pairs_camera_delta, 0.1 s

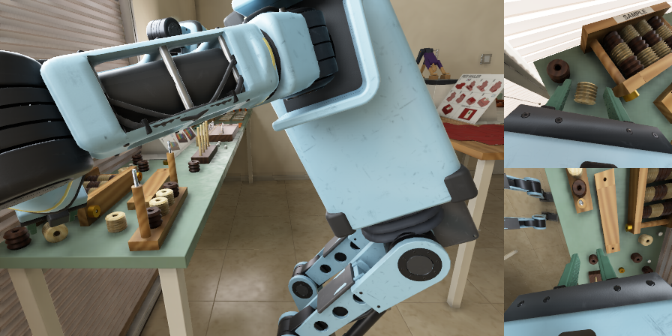R -227 -169 828, 5 94 32, -100 5 0, 32. L -436 117 612, -48 53 69, 69 -25 68, 60. Base. Camera 1109, -5 -95 -32

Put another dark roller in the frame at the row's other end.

R: position x=+0 y=+0 z=+0 | L: position x=+1 y=+14 z=+5 rotation rx=+0.1 ry=-0.1 rz=+0.0 | base forward=+0 left=+0 turn_left=+0.0
